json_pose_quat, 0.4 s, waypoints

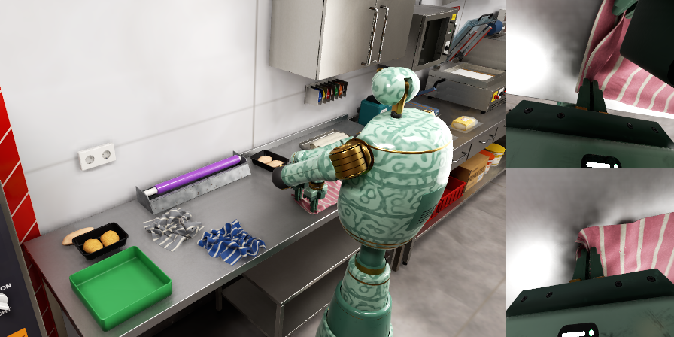R 450 -38 16, 0 -2 -100, -2 -100 2, 4. L 337 -20 17, 0 0 -100, -2 -100 0, 3. Base. Camera -653 1283 1105, 64 -59 -48, -67 -74 3
{"right": {"position": [0.450, -0.038, 0.016], "rotation": [0.012, 1.000, -0.012, -0.001], "gripper": 0.004}, "left": {"position": [0.337, -0.020, 0.017], "rotation": [0.001, 1.000, -0.012, 0.000], "gripper": 0.003}, "base": [0.000, 0.000, 0.000]}

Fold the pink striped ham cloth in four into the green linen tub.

{"right": {"position": [0.453, -0.042, 0.045], "rotation": [0.002, 0.998, -0.058, 0.003], "gripper": 0.006}, "left": {"position": [0.337, -0.027, 0.045], "rotation": [0.002, 0.998, -0.059, -0.005], "gripper": 0.000}}
